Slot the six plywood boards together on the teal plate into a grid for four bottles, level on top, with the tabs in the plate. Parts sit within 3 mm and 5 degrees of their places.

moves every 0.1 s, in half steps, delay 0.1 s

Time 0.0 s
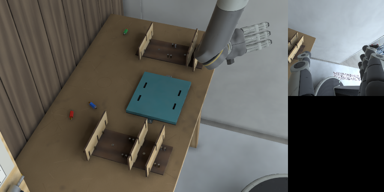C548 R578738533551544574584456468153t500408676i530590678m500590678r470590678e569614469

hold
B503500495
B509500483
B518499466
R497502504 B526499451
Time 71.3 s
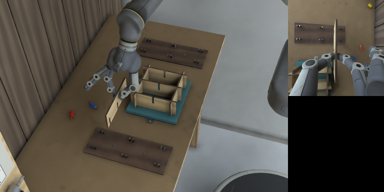C548 R470762494477592470407489536000t500486675i530605672m500509677r470605672e553626519

R582500574i500496502r500496502
R582500574498500499500
R582502574
R579504571498500499500i500497501r500497501
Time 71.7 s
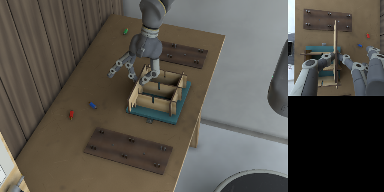C548 R488762510477592469407489536000t500486675i530599675m500509677r470599675e568623530

R573504566
R557508550
R536510531i500498501r500498501
R518508516
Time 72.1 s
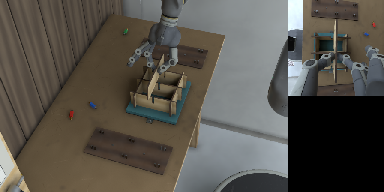C548 R503763524477592468408489537000t500486675i530596676m500509677r470596676e581623538

hold
hold
hold
hold
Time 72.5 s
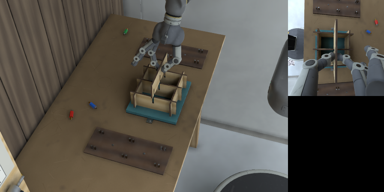C548 R506765526477592468407490536000t500486675i530595676m500509677r470595676e582623539

hold
hold
R500504500
R500510497497500500500
R500516497
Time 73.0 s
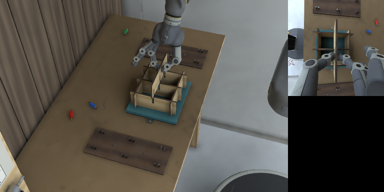C548 R506765526478592468407490536000t500486675i530595676m500509677r470595676e582623539

R500520500
R500522500
R498526499
R500526500
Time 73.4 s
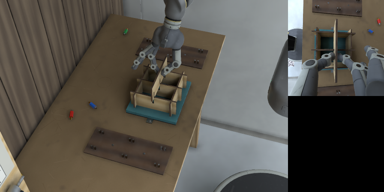C548 R506769526478592467407490537000t500486675i530595676m500509677r470595676e581627541

R500522500
R500518497
R500518494
R500520494
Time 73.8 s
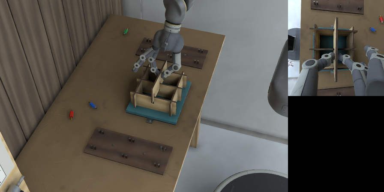C548 R506773527477592467407490537000t500487674i530595676m500509677r470595676e580631542

R500520497
R502522501
R500526500
R500528497
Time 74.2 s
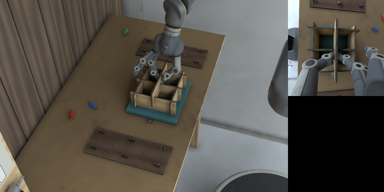C548 R506778526477592467407490537000t500487674i530595677m500509677r470595676e578633543

R500526497
R500524497
R500522497
R500520497
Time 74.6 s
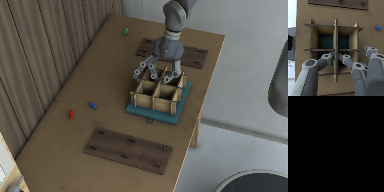C548 R506782526477592467407490537000t500487674i530595677m500509677r470595676e577637544

R498516499
R500514500
R500512500
R500512500
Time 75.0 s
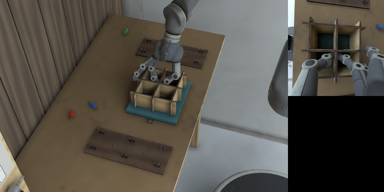C548 R506784526477592468407490536000t500487674i530597675m500509677r470595676e576639544

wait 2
R500506500t500512495i500499501m500481491
R500500500t500500501i500499500m500499500
R500498500t500498500i500499500m500501500
Rt500497500m500502500
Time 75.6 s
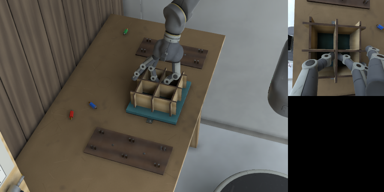C548 R506784526477592468407490536000t500486675i530598675m500509677r470595676e576639544

Rt500497499m500503499
Rt500492500i500506497m500510500r500507497
Rt500491500i500519489m500510500r500514493
R502482501t500494501i500522486r500527482
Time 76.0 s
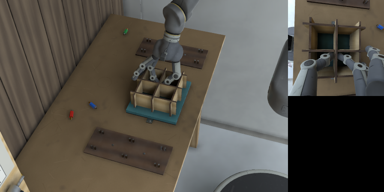C548 R505784526478592467407490536008t500482675i530598675m500514677r470596676e576639544

R502458501t500498501i500518487r500526481
R500432500i500511491e523450486
R498412499t500497500i500507495m500504500r500507494e528438480
R498408499t500488500m500512500e529434475
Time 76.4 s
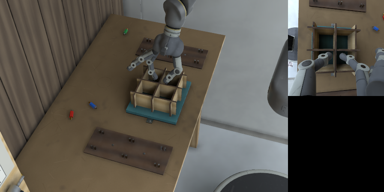C548 R506776526477592468408490537022t500476676i530620661m500521678r470623658e579632542

R501412498t500481500i500502498m500519500e528440474
R500432500e521456479
R500454500e515472486
R500478500e507488495
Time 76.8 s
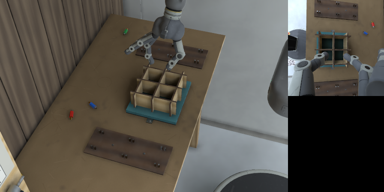C548 R506757526477592468408490537052t500462676i530624658m500537678r470624657e585619537

Re503498500
hold
hold
hold
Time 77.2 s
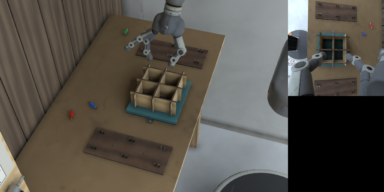C548 R506754526478592467407490537060t500458676i530624657m500541678r470624657e586617536

hold
hold
hold
hold
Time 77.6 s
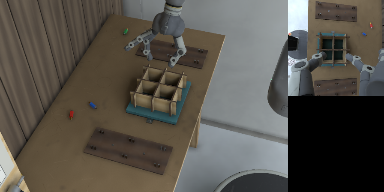C548 R506754526478592467407490537060t500457676i530624657m500541678r470624657e586617536

hold
hold
hold
hold
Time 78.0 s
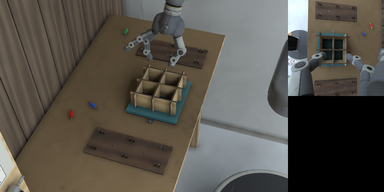C548 R506754526478592467407490537060t500457676i530624657m500541678r470624657e586617536

done
